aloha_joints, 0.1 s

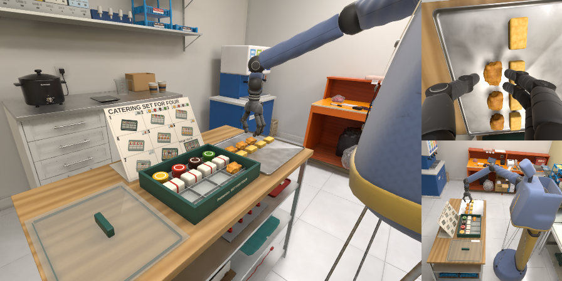R joints 90 56 -118 81 -64 5 -59, 771 -579 74, -3 0 -100, -99 10 3, 50, tips 0 -37 177, 15 35 178, -15 35 178. Torso joints 863. Base. Camera 132 407 471, 65 -66 -37, -71 -71 3
[1.570, 0.983, -2.055, 1.412, -1.112, 0.081, -1.025, 0.33, 0.000, -0.037, 0.177, 0.015, 0.035, 0.178, -0.015, 0.035, 0.178, 0.863, 0.000, 0.000, 0.000]

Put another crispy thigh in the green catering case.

[1.540, 0.974, -2.053, 1.396, -1.085, 0.073, -1.029, 0.33, 0.000, -0.037, 0.177, 0.015, 0.036, 0.178, -0.015, 0.035, 0.178, 0.863, 0.000, 0.000, 0.000]
